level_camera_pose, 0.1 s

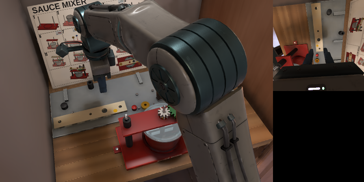R -126 563 497, -4 100 -1, -27 0 96, 34. Camera 1599, -3 77 64, 100 4 0
R469641374496600499473500596034

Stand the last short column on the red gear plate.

R462647384497600499473500596034
